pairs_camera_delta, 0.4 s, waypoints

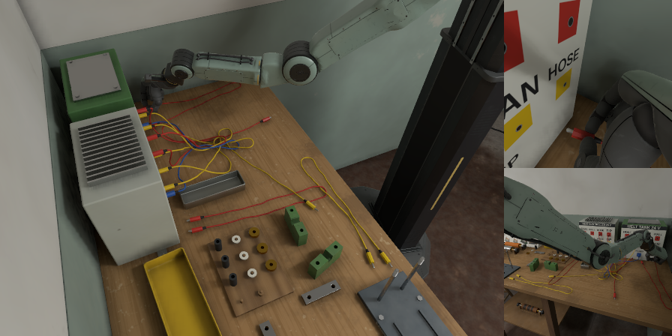R -360 -202 1262, -33 78 53, -54 -62 57, 0, tips 22 43 128, 25 68 130, 8 53 77, -14 50 69. Base. Camera 827, -1 -67 -74

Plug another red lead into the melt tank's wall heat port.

position x=+21 y=-56 z=-48 rotation rx=+0.5 ry=+4.0 rz=+3.5 grip=+1 thumb thumb_x=+2 thumb_y=+13 thumb_z=-7 index index_x=+2 index_y=-13 index_z=-7 middle middle_x=+0 middle_y=+1 middle_z=-1 ring ring_x=+0 ring_y=+0 ring_z=-1 | base forward=+0 left=+0 turn_left=+0.0
